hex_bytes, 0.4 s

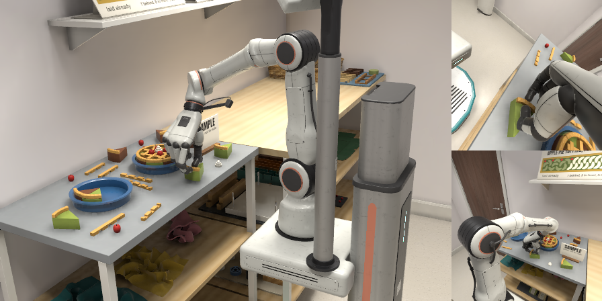R -136 667 1583, 3 100 5, -47 5 -88, 1, tips 25 49 154, 26 81 156, 9 62 91, -14 58 81, -31 59 74. Base. Camera 1564, -1 35 94, 100 4 0

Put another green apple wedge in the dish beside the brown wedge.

64C99D6927FC81FA13FFF8008008008008008008008008007FE8147F9800800800800800800
